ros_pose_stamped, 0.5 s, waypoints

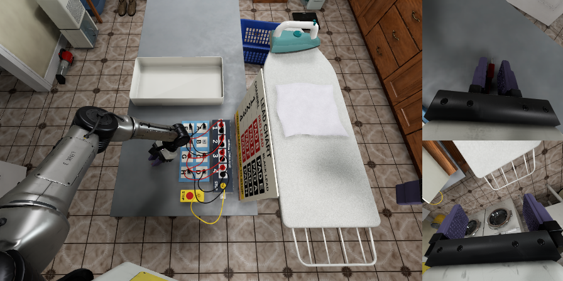R 355 -376 477, 0 0 -100, 0 -100 0, 94. L 349 320 35, -66 51 -55, 62 79 0, 21. Head 17 69. Camera 213 17 850, 34 11 -93, 30 -96 0
right_pose: {position: {x: 0.3550, y: -0.3756, z: 0.4767}, orientation: {x: -1.000, y: 0.000, z: 0.000, w: 0.000}}
right_gripper: {position: 0.0940}
left_pose: {position: {x: 0.3488, y: 0.3197, z: 0.0352}, orientation: {x: -0.287, y: -0.833, z: -0.154, w: 0.448}}
left_gripper: {position: 0.0214}
head: {pan: 0.301, tilt: 1.201}

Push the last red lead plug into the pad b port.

right_pose: {position: {x: 0.3552, y: -0.3755, z: 0.4768}, orientation: {x: -1.000, y: -0.001, z: 0.000, w: 0.000}}
left_pose: {position: {x: 0.3458, y: 0.3225, z: 0.0225}, orientation: {x: -0.284, y: -0.831, z: -0.155, w: 0.452}}
left_gripper: {position: 0.0000}
head: {pan: 0.303, tilt: 1.201}
